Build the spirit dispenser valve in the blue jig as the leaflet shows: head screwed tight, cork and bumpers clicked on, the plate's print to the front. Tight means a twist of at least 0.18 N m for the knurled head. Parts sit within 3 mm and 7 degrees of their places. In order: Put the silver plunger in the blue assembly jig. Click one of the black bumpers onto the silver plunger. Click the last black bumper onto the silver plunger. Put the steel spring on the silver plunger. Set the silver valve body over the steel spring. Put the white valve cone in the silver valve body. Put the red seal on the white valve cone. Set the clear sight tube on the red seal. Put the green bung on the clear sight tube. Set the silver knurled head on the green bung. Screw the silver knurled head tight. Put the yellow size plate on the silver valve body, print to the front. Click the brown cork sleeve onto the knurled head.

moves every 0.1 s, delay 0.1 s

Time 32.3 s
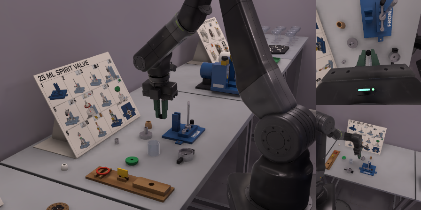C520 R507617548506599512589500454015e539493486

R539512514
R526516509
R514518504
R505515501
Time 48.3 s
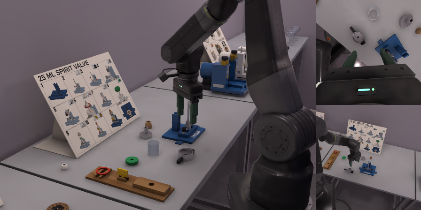C520 R525613529500600501450500587071e554485474

R498526479500481500500
R499529484499490500500
R499526490
R499520495
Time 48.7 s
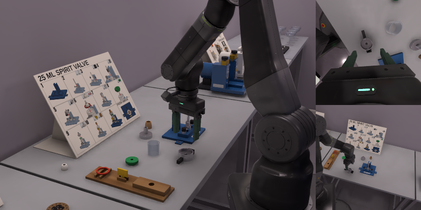C520 R524624519501600500427500568071e548487476

R500514498
R501509499
R501505499
hold
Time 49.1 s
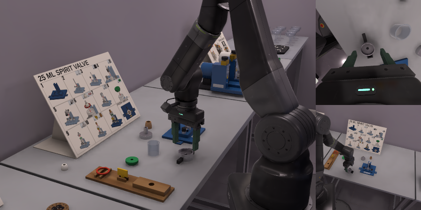C520 R524631518500600500426500568071e542490480

hold
hold
hold
R501506499
R501512498
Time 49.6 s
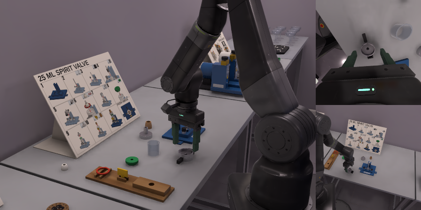C520 R524631518500600500426500568071e542490480

R501515498
R501514498501500501500
R501510499
R501506499
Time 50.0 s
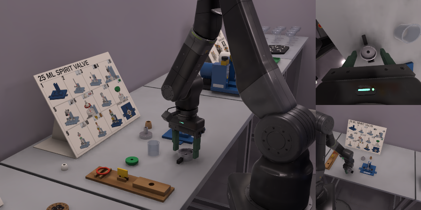C520 R524638518500600500426500568071e538493484

hold
hold
hold
R500500499500500500460
R500500499500500500460
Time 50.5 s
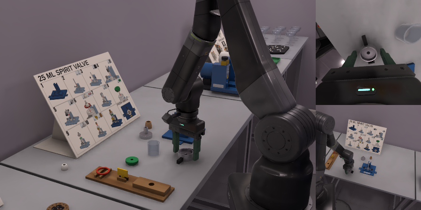C520 R524639518500600501426499568071e536494485

R500499499500500500460
hold
hold
R501500499500500500460
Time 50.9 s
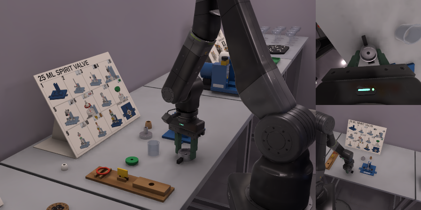C520 R524639518500600500426499568049e536494485

R501500499500500500490
R501500499500500500490
R500500500500500500490
hold
hold
hold
R501500499
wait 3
R500496499
R500490500
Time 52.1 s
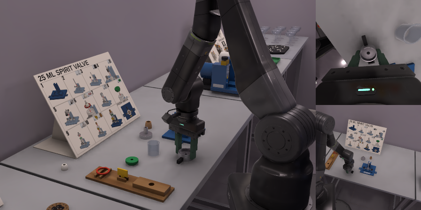C520 R524638518500600500426500568049e537494485

R501476504500502500500
R502464509500507500500
R503463518500517500500
R503469526500527500500
